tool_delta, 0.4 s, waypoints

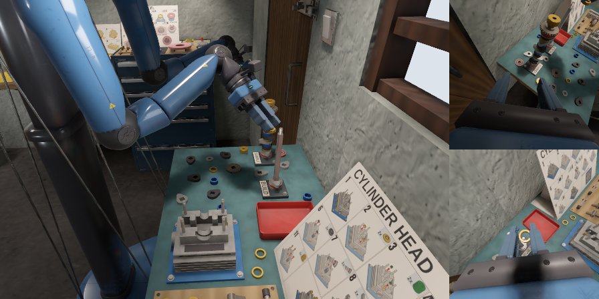R 115 341 649, 61 64 -47, -61 0 -79, 25. L 93 391 1010, 41 64 -65, -84 0 -54, 58. Base. Camera 589, -1 54 84, 100 2 0

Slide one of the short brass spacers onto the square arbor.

R512465504500500500475 L500500500 B500500500
